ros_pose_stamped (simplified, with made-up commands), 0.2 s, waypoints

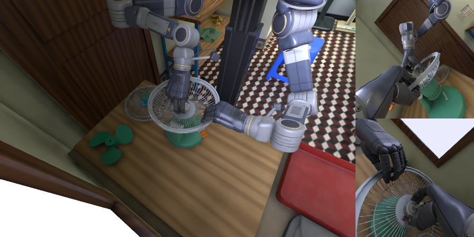R 466 0 197, 0 1 -100, 97 25 0, 36, tips 14 21 124, 24 72 125, 6 72 125, -10 41 57, -22 41 51. L 466 114 200, 4 -62 -78, 4 78 -62, 0, tips 15 -37 124, 21 -49 124, 4 -51 124, -14 -51 123, -28 -64 109. Base. Camera 788 240 686, -44 -38 -82, -56 82 -8
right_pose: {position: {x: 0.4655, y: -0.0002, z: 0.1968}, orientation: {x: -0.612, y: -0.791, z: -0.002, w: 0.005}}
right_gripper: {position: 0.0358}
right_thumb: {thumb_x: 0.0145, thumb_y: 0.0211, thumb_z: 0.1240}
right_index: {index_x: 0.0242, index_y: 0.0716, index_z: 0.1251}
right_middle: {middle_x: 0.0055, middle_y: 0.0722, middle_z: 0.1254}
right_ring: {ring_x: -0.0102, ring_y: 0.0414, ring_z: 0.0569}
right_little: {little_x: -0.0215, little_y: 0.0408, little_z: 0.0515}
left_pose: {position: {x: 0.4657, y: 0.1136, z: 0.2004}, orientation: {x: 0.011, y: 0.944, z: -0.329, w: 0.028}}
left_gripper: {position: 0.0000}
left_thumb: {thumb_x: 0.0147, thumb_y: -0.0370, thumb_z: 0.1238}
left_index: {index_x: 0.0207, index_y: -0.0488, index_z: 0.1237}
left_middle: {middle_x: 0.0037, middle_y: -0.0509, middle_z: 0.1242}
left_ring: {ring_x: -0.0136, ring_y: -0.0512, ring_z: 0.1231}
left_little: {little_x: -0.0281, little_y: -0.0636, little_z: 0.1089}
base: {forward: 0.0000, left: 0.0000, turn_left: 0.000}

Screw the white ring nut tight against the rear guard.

right_pose: {position: {x: 0.4650, y: 0.0002, z: 0.1968}, orientation: {x: -0.770, y: -0.638, z: 0.001, w: 0.002}}
right_gripper: {position: 0.0212}
right_thumb: {thumb_x: 0.0161, thumb_y: 0.0412, thumb_z: 0.1191}
right_index: {index_x: 0.0227, index_y: 0.0616, index_z: 0.1229}
right_middle: {middle_x: 0.0055, middle_y: 0.0591, middle_z: 0.1213}
right_ring: {ring_x: -0.0105, ring_y: 0.0416, ring_z: 0.0568}
right_little: {little_x: -0.0211, little_y: 0.0408, little_z: 0.0513}
left_pose: {position: {x: 0.4658, y: 0.1140, z: 0.2009}, orientation: {x: 0.009, y: 0.943, z: -0.331, w: 0.029}}
left_thumb: {thumb_x: 0.0135, thumb_y: -0.0671, thumb_z: 0.1088}
left_index: {index_x: 0.0195, index_y: -0.0332, index_z: 0.1160}
left_middle: {middle_x: 0.0037, middle_y: -0.0509, middle_z: 0.1252}
left_ring: {ring_x: -0.0116, ring_y: -0.0452, ring_z: 0.1201}
left_little: {little_x: -0.0277, little_y: -0.0607, little_z: 0.1086}
base: {forward: -0.0001, left: 0.0000, turn_left: 0.000}
